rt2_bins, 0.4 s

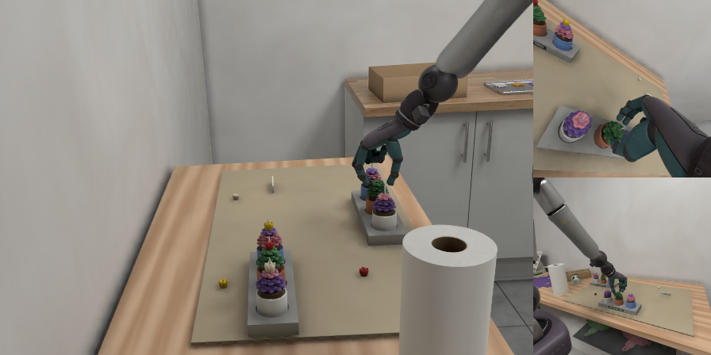R 480 -40 107, 0 0 -100, 98 -21 0, 35, tips 15 22 124, 24 72 125, 6 72 125, -10 40 66, -22 39 59. Base. Camera 623 1150 575, 8 -93 -36, -100 -6 -5

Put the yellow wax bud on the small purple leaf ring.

0 130 130 160 128 128 128 182 128 131 128 128 125 128 128 124 128 128 128 128 128 128 128 128 128 128
